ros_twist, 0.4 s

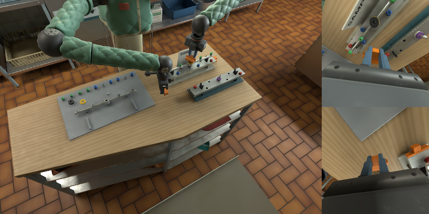R 731 23 84, 0 -1 -100, -98 20 0, 19. L 630 246 203, -1 -1 -100, 78 63 -1, 19. Base. Camera 1357 -246 938, -50 22 -84, 33 94 5

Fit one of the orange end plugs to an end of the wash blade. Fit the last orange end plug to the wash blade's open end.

right_twist: {linear: {x: 0.086, y: 0.213, z: 0.000}, angular: {x: 0.00, y: 0.01, z: 0.55}}
right_gripper: {position: 0.000}
left_twist: {linear: {x: 0.044, y: 0.243, z: -0.002}, angular: {x: 0.00, y: 0.00, z: -0.31}}
left_gripper: {position: 0.001}
cmd_vel: {linear: {x: 0.000, y: 0.000}, angular: {z: 0.000}}
